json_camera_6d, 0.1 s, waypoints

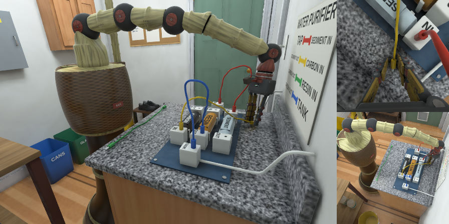R 373 34 759, -12 96 25, -34 -28 90, 28. Base. Camera 357, -6 -93 -36
{"arm": {"position": [0.373, 0.034, 0.759], "rotation": [-0.931, -0.022, -0.364, -0.345, -0.275, 0.897], "gripper": 0.028}, "base": [0.000, 0.000, 0.000]}

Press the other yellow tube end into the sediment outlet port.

{"arm": {"position": [0.371, 0.038, 0.760], "rotation": [-0.931, -0.020, -0.365, -0.346, -0.274, 0.897], "gripper": 0.028}, "base": [0.000, 0.000, 0.000]}
